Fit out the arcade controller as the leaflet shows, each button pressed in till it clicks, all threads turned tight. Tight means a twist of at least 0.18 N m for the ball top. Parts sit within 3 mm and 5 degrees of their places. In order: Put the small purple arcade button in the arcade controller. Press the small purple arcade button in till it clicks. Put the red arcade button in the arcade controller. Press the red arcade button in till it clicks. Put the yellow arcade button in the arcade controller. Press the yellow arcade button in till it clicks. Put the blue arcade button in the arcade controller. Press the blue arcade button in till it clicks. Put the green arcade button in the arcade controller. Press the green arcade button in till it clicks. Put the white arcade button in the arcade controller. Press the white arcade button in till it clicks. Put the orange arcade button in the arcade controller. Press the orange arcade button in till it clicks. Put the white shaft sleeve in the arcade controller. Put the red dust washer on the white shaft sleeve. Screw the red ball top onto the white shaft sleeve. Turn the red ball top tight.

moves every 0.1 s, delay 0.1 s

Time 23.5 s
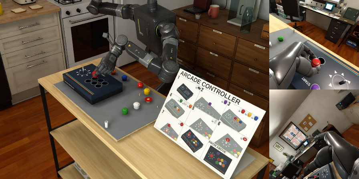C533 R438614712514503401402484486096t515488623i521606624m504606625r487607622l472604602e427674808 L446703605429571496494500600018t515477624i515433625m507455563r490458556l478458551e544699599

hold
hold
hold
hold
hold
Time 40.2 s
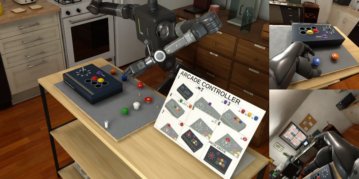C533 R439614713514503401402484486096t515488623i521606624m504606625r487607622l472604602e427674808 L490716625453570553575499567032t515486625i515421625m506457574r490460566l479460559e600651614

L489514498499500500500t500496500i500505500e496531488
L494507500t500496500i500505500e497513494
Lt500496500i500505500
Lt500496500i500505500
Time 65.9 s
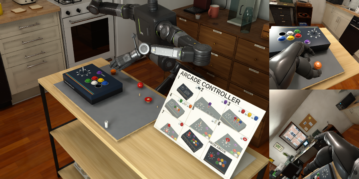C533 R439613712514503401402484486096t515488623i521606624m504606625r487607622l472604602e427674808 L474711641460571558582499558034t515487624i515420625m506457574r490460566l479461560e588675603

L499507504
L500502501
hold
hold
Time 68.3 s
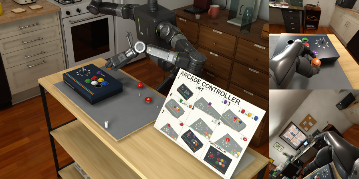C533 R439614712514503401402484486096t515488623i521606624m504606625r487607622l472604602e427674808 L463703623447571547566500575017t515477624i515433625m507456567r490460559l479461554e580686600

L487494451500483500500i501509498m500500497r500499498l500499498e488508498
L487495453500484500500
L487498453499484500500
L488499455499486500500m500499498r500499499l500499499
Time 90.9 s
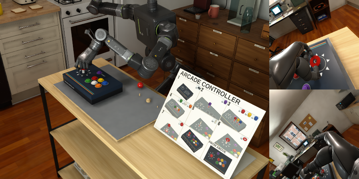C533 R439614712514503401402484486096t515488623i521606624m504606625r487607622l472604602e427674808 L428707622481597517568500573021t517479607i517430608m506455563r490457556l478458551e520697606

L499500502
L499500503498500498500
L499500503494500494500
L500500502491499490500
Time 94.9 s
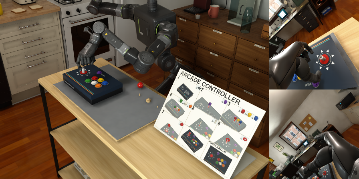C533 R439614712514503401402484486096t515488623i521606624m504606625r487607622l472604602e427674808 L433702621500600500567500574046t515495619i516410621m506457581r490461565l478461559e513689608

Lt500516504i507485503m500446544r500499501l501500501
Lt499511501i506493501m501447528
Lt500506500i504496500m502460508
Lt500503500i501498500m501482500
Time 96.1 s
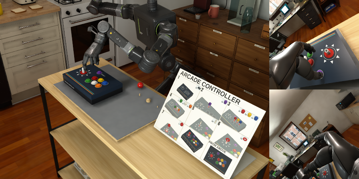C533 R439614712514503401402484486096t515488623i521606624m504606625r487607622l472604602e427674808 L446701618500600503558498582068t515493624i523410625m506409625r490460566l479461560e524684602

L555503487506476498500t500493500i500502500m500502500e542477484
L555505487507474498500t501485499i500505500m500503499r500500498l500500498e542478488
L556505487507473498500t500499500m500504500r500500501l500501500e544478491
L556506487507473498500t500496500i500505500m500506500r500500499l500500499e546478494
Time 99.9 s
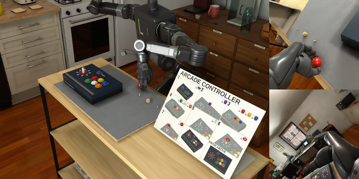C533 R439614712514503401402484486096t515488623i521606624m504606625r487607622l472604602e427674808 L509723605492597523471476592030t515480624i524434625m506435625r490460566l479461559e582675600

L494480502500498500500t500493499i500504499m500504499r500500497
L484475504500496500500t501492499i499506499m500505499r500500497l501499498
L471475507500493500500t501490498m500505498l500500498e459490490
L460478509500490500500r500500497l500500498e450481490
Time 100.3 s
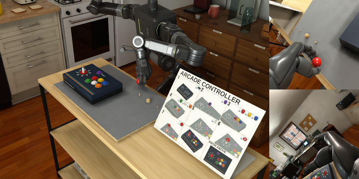C533 R439613712514503401402484486096t515488623i521606624m504606625r487607622l472604602e427674808 L505715606491597523467476591029t515479624i524435625m506436625r490460562l479460556e573673598

L454480511500487500500t501488498i499507498m500505498r500500497l500500498e444472494
L451481511500484500500t501487498m500506498l500499498e441472499
L450482512500483500500t501485497i499508498r500499498l500499498e441472504
Re500500500 L451484512500482500500i499508498m500507498l500499498e444470510
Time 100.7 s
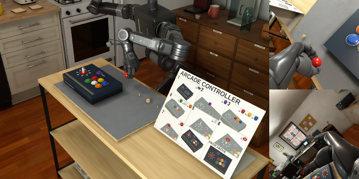C533 R439614712514503401402484486096t515488623i521606624m504606625r487607622l472604602e427674808 L485707610487597521449476583028t515478624i524435625m506436625r490460559l479460553e549661597

L452485512500482500500r500499498e447464517
L452485512500482501500r499499499l500499499e450463522
L452485512500482501500e452463528
L451486512500481501500t502485497r500499499e450466534
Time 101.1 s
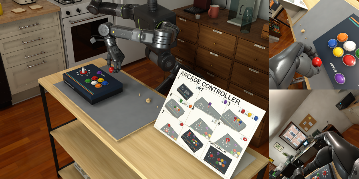C533 R439614712514503401402484486096t515488623i521606624m504606625r487607622l472604602e427674808 L465701614483597517430476567028t515478624i524435625m506436625r490459557l478459551e528646605

L450486512500482500500e449472539
L450487512500483501500e450481541
L451489511500485501500r499498499e450492542
L456492509499487501500e454503539
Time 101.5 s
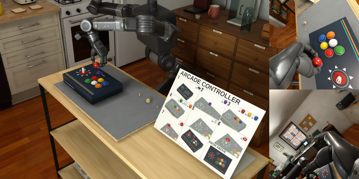C533 R438614712514503401402484486096t515488623i521606624m504606625r487607622l472604602e427674808 L443696619479597512415476547028t516478624i524435626m506437625r490458556l478458551e506638622

L464497508499490501500
L474504506500494501500
L485507503500497501500
L494504501t501487497i499507498m500505498
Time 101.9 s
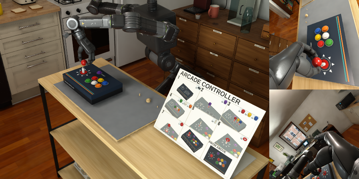C533 R438614712514503401402484486096t515488623i521606624m504606625r487607622l472604602e427674808 L429696622478597509410476536028t516478624i524435626m506437625r489457556l478458551e494643632

Lt501488498i499506498m500504498
Lt501489498
hold
hold
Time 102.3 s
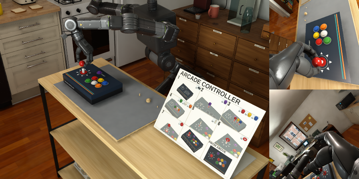C533 R439614712514503401402484486096t515488623i521606624m504606625r487607622l472604602e427674808 L428697622477597509410476536028t516479624i524435625m507436625r489457556l478458551e494643632

hold
L502499499
L503499498
hold
hold
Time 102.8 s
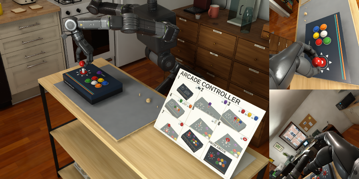C533 R438614712514503401402484486096t515488623i521606624m504606625r487607622l472604602e427674808 L428697622477597509410475536028t516479624i524435625m507436625r489457556l478458551e494643632

hold
L502500502
L502500504
L502501503
L502501501500499500500
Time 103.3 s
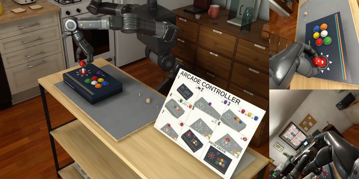C533 R438614712514503401402484486096t515488623i521606624m504606625r487607622l472604602e427674808 L429697623477597509410476536028t516479624i524435625m507436625r489457556l478458551e494643632

L502502501
L502502501
L502501500
L502500498
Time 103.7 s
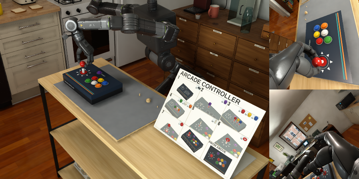C533 R438614712514503401402484486096t515488623i521606624m504606625r487607622l472604602e427674808 L429699623477597508410476535028t516479624i524435625m507436625r489457556l478458551e494643632

L501500498
L500500498
L500500500
L500499501
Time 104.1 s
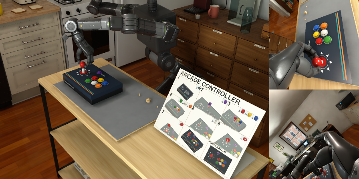C533 R438614712514503401402484486096t515488623i521606624m504606625r487607622l472604602e427674808 L429699622477597509410476535028t516479624i524435625m507436625r489457556l478458551e494644632

L501499501
L503500501
L503500500
L502500499
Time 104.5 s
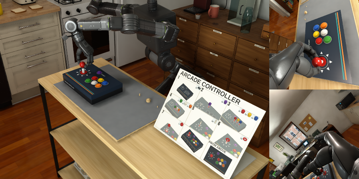C533 R438614712514503401402484486096t515488623i521606624m504606625r487607622l472604602e427674808 L429699623477597508410476535028t516478624i524435625m507436625r489457556l478458551e494644631

L501500499
hold
hold
hold
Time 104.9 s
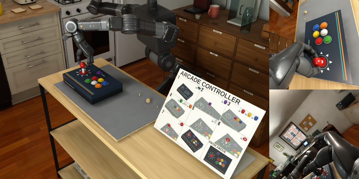C533 R438614712514503401402484486096t515488623i521606624m504606625r487607622l472604602e427674808 L429700623477597509410476535028t516478624i524435625m507436625r489457556l478458551e494644631

L501499497500524500500
L500499496500548500500e514490489
L498499495500560500500e518488486
L497499496500560500500t500487497e521490484
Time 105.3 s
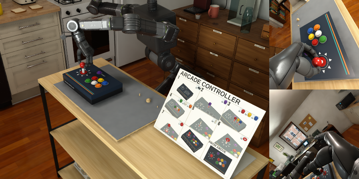C533 R438614712514503401402484486096t515488623i521606624m504606625r487607622l472604602e427674808 L429700622483597517433476570028t516478624i524435625m507436625r489457556l478458551e499641628

L496499498500560500500t501486497i499508498m499505499e522494482
L496500499500560500500t501484496m499506498e523498480
L496500500500561500500t502485497e523502479
L496499502501560501500e521506479
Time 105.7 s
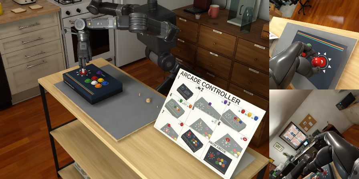C533 R439614712514503401402484486096t515488623i521606624m504606625r487607622l472604602e427674808 L428700622503597524509476597027t515478624i524435625m505436625r489457556l478458551e508640620

L496499503501560501500e520511479
L497499504500560501500e515515481
L498499505500561500500e511518484
L499499506500560500500e505521487
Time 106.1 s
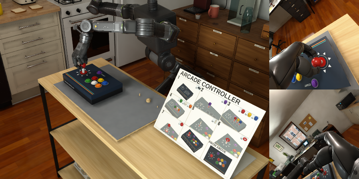C533 R439614712514503401402484486096t515488623i521606624m504606625r487607622l472604602e427674808 L427700622520597514579476556027t515478624i524435625m505436625r489457556l478458551e515645612

L500499507501560500500e500521491
L501499507501560501500e495521495
L502499507501560500500e489521500
L503499507500561500500e483520505
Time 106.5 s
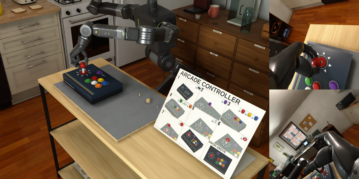C533 R438614712514503401402484486096t515488623i521606624m504606625r487607622l472604602e427674808 L426700622524597494595476478027t515478624i524435625m505436625r489457556l478458551e514653610

L504500507500562500500e476515511
L506500506501560499500e473511516
L506499505501560499500e470509521
L507500504500561499500e469507524
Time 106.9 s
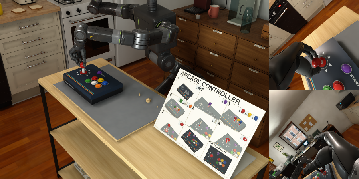C533 R439614712514503401402484486096t515488623i521606624m504606625r487607622l472604602e427674808 L427700623511597478545476414027t515478624i524435625m505437625r489457556l478458551e504658615

L508500503500562499500e468502528
L508500501500561499500
L508500500500558498500
L507500499499556498500e481496525
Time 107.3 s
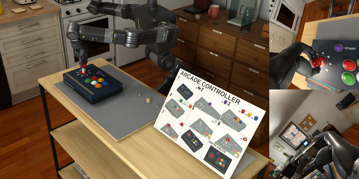C533 R438614712514503401402484486096t515488623i521606624m504606625r487607622l472604602e427674808 L427700624489597478465476410027t515478624i524435625m505437625r489457556l478458551e493659625

L507500498499557498500t502484496i499508498m501504499e487483523
L506499497499557499500e493479517
L505499497500541499500e497487510
L504500498500519499500t500486497i499507498m500503499e498496504
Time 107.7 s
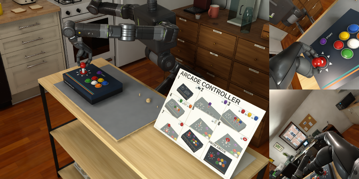C533 R438614713514503401402484486096t515488623i521606624m504606625r487607622l472604602e427674808 L428700624477597491411475462027t516478624i524435625m506437625r489457556l478458551e491653631

Lt500484497i499508498m500504499e497498503
L503499499
hold
hold
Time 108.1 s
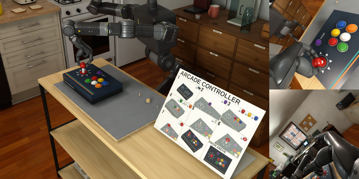C533 R438614712514503401402484486096t515488623i521606624m504606625r487607622l472604602e427674808 L428700624476597493408475469027t515479624i524436625m506437625r489457556l478458551e491652631

L500500499500497499500t501489498i499505499m500502499
L499500500500491500500t500497500i500501500m500501500
L498501501498471501500t500501500i500499500m500499500
L498501501497451503500t500502500m500499500e508499490
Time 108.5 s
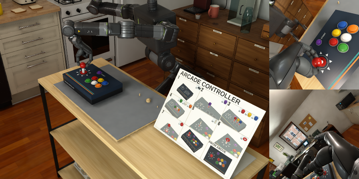C533 R439614712514503401402484486096t515488623i521606624m504606625r487607622l472604602e427674808 L428700624477597490411475461029t515479625i525435626m506436625r489457556l478458551e490653632

L498501501497440504500t501503500i500499500m500499500
L499498501496437504500t501503500i500498500m500498500
L499498501496438502500t500503500i499493500m500493500r500501502l500501501e522491480
L498498501496438501500t499500500m500492500r501504504l500500503
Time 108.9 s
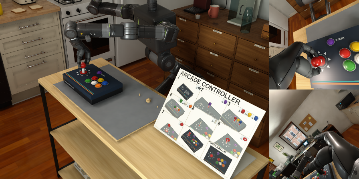C533 R438614712514503401402484486096t515488623i521606624m504606625r487607622l472604602e427674808 L427701623491595470469469410034t516482625i525432626m506434626r489457556l478458551e497651624

L498498500495438500500t500498500r500501505l500501503e519486489
L498498499495438500500t500497500m500498500r500501503l501502506
L498498498497438500500r500499504e514484494
L499499497499439500500i500501500r500500504l500500503
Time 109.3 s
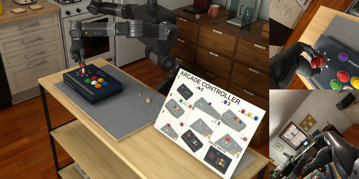C533 R438614712514503401402484486096t515488623i521606624m504606625r487607622l472604602e427674808 L427701623520593468549462422039t515481625i524426626m506426626r490459561l478460556e504645620

L499498497500439501500l500500502e513480500
L500499496500438501500r500500502
L501498496500438501500e510476508
L502499496500439500500r500501501l501500501e504477513
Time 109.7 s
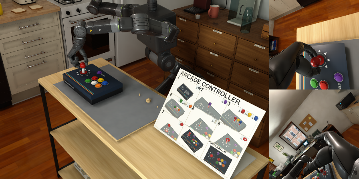C533 R438614712514503401402484486096t515488623i521606624m504606625r487607622l472604602e427674808 L427701623538593495592462488038t515480625i524427626m506427626r490459565l478461559e509636621

L503498497500441500500r500501501e503487507
L504499498500442500500e503501497
L504499497500442500500e502512490
L504499497500439500500e498517490
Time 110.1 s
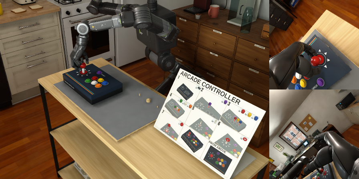C533 R438614712514503401402484486096t515488623i521606624m504606625r487607622l472604602e427674808 L428701623529593525571462560038t515480625i524427626m506427626r490460566l479461560e510635621

L504499498499438500500e493513497
L505499500499438500500e490508503
L505499502500439500500
L505499503500438500500
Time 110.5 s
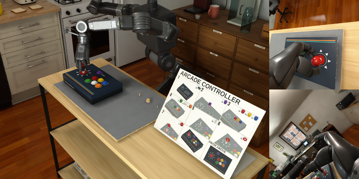C533 R438614712514503401402484486096t515488623i521606624m504606625r487607622l472604602e427674808 L428700622499593537499463593038t515480625i524427626m506427626r490460566l479461560e507638621

L504499502500439499500
L504499503500438499500e485501515
L503500503500439500500e484502514
L502499504500440500500
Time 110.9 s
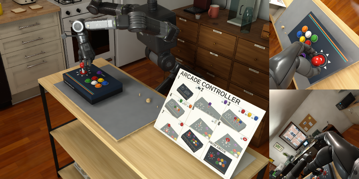C533 R438614712514503401402484486096t515488623i521606624m504606625r487607622l472604602e427674808 L428701623471593524428463559038t515480625i524427626m506427626r490460566l479461560e501638627

L502499503500458500500
L502499501500481500500
hold
hold
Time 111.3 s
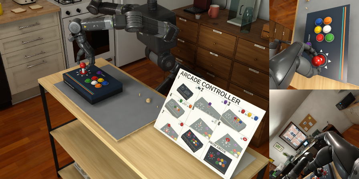C533 R438614712514503401402484486096t515488623i521606624m504606625r487607622l472604602e427674808 L428701623463593507409463518038t515480625i524427626m506427626r490460566l479461560e499640628

hold
Lt500495500i500506500m500505500
Li500507500m500506500
Lt500495500i500507500m500506500
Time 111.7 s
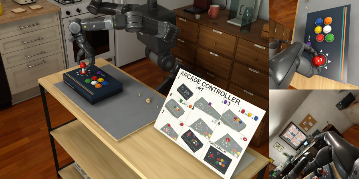C533 R438614712514503401402484486096t515488623i521606624m504606625r487607622l472604602e427674808 L428701623463593507409463518031t515477625i524432626m506431626r490460566l479461560e499640628

Lt499500500i500505500m500506500
Li500502499m500506500
Lm500506500
Lt500493499i499506499m500502499
Lt501488498i499508499m500503498r500500498l500500498
L500499500500509500500t501486497i499509498m500504497r500500497
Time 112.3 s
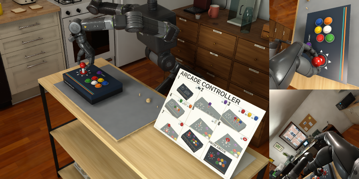C533 R439614712514503401402484486096t515488623i521606624m504606625r487607622l472604602e427674808 L428701623463593507409463518028t515477625i524434626m506436626r490460566l479461560e499640628

L500499498500531500500l501500497e506497497
L500499497501550500500r500500497
L499499496500558500500t501487497i499510497m499506498r500500497l501499497e512496491
L498499497500559501500t501486497i498511497m499507498e514497489
